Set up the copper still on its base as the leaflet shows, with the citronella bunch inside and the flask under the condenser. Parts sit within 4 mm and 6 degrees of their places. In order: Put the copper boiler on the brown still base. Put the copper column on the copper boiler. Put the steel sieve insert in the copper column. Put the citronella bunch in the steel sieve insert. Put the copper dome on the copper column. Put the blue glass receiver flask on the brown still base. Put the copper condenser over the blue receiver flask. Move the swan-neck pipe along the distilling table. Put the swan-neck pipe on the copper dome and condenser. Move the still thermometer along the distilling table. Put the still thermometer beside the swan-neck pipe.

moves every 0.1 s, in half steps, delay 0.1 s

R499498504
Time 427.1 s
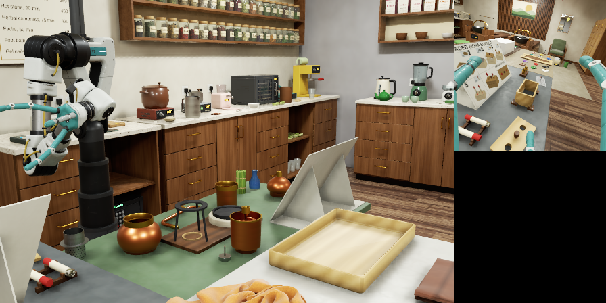C511 R365540532457516411417532546175t500404700i583548700m417548700e330581634

R499492504e512498516
R499478504e531488540
R501458504e549472559
R501440504e556458564
R501432504e558448559
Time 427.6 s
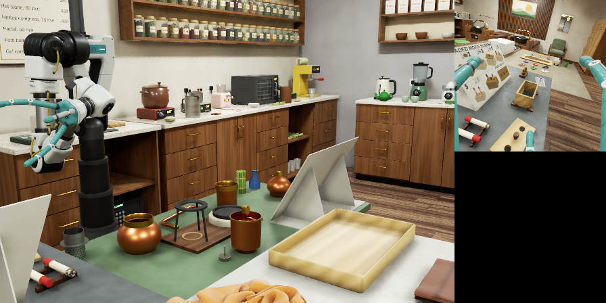C511 R365535532457516411417532546175t500404700i583548700m417548700e337577641

R498434502e552444554
R498446502e542442552
R498464502e531452551
Re522470536
hold
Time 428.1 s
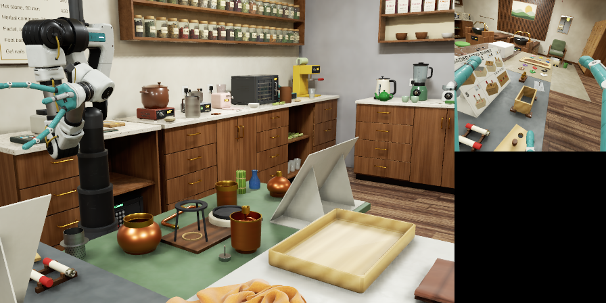C511 R365525532457516411417531546175t500404700i583548700m417548700e346567652

hold
hold
hold
hold
B501504499
B502514496
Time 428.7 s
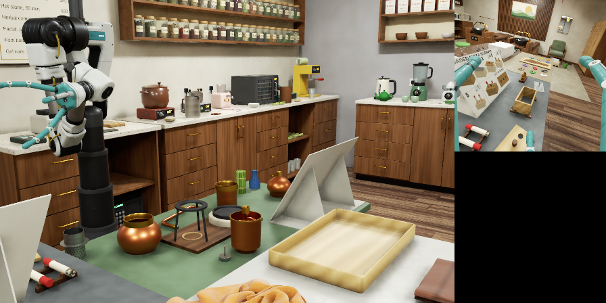C511 R365525532457516411417531546175t500404700i583548700m417548700e347567653

B504527492
B506539488
B507549485
R507492515 B508557482
B510561481
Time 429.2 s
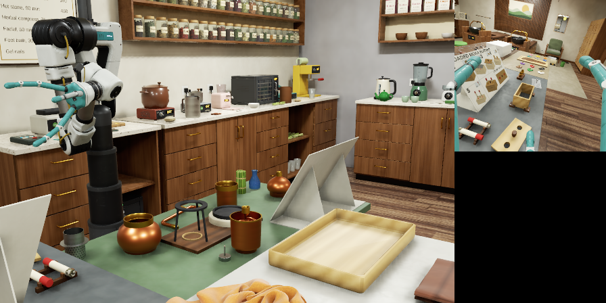C511 R371525546453516413419532549175t500404700i583548700m417548700e360567673

B510562480
B510561481
B509558482
B508552483
B507543486
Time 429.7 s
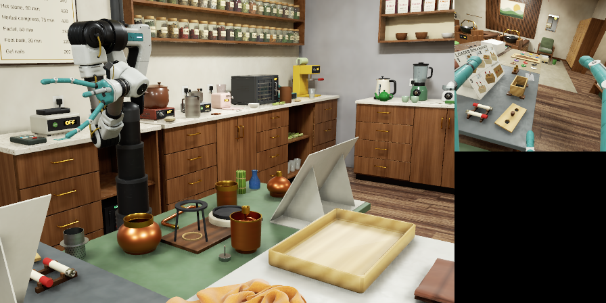C511 R382525573447516417423531555175t500404700i583548700m417548700e378567697

B506533490
B504522493
B501510497
hold
hold
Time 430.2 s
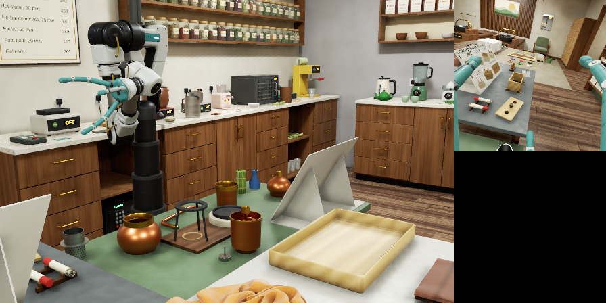C511 R387525582445516418424531557175t500404700i583548700m417548700e384567703

hold
hold
hold
hold
hold
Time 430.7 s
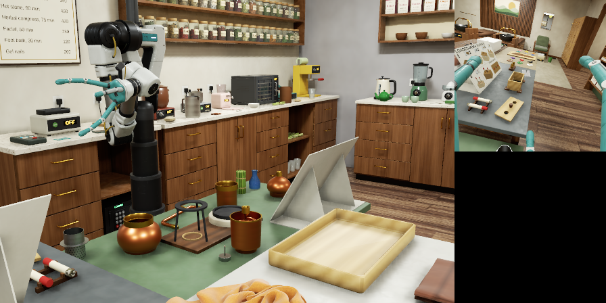C511 R386525581445516418424532557175t500404700i583548700m417548700e385567704

hold
hold
hold
hold
R502496502500500502500
R504494499499498504500
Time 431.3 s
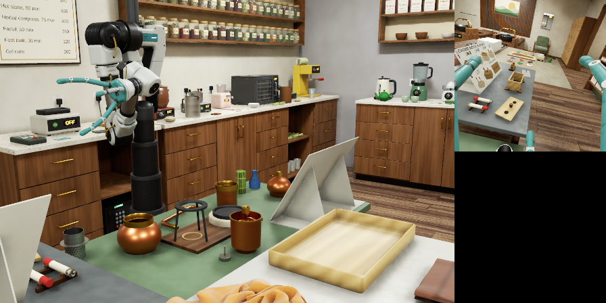C511 R386525581445516418424531557175t500404700i583548700m417548700e385567704

R509490496500496510500
R512488491499494515500e479502480
R517486486500494520500e471502471
R523484483499492525500e464502465
R528480480500490531500e461502459
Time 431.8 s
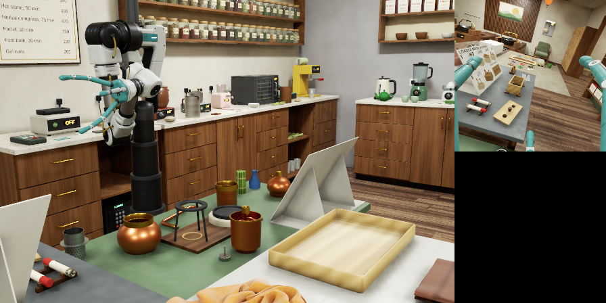C511 R389523579446510416419523554175t500404700i583548700m417548700e381567700

R534478476500488537500e456500456
R538476476499488543500e449498452
R543478472498488549500e443494445
R548478474499486553500e438492440
R553478472498486560500e433488435
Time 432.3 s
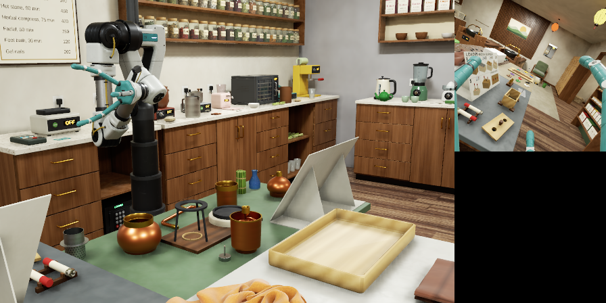C511 R398518573453494412412498548175t500404700i583548700m417548700e372567690

R558480473498488566500e428482429
R562484473495488571500e425476424
R564488474492490577500e420470421
R564492476489492582500e417464417
R567496480484494587500e416456414
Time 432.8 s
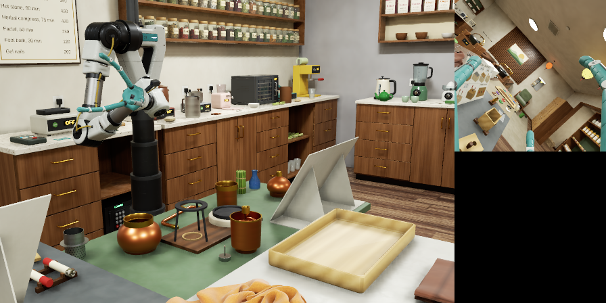C511 R411513567468470410421456542175t500404700i583548700m417548700e357562675

R568500482479496592500e416446412
R571504487470496598500e417438409
R574508492459496605500e419428407
R578516500448496609500e421418406
R582528509439494615500e427410405
